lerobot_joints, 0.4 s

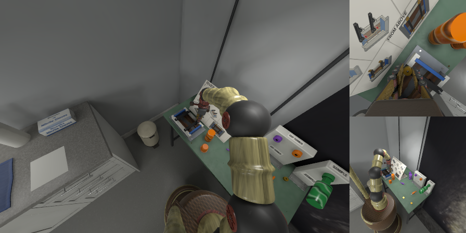R joints -41 29 28 75 0 48 103, 528 434 87, 0 0 -100, -88 -47 0, 24. Torso joints 249. Base. Camera 30 245 877, 41 37 -84, 67 -74 0
{"j1.pos": -41.0, "j2.pos": 28.9, "j3.pos": 27.9, "j4.pos": 74.9, "j5.pos": 0.2, "j6.pos": 48.0, "j7.pos": 103.1, "grip.pos": 18, "t1.pos": 249.2, "forward.pos": 0.0, "left.pos": 0.0, "turn_left.pos": 0.0}

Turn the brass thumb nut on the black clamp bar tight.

{"j1.pos": -41.0, "j2.pos": 29.0, "j3.pos": 27.8, "j4.pos": 74.9, "j5.pos": 0.3, "j6.pos": 48.1, "j7.pos": 158.6, "grip.pos": 0, "t1.pos": 249.2, "forward.pos": -0.1, "left.pos": 0.0, "turn_left.pos": 0.0}
